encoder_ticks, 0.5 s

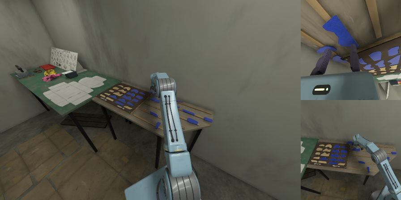R joints 20 52 -1 61 -15 73 -55, 693 -221 63, 9 3 -100, -21 98 1, 51. Torso joints 419. Head -26 38. Camera 17 147 619, 71 -35 -62, -44 -90 0
2272,2641,2033,2748,1875,2882,1420,51,419,1751,2480

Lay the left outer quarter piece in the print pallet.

2316,2579,2005,2864,2144,2729,1811,52,419,1751,2481
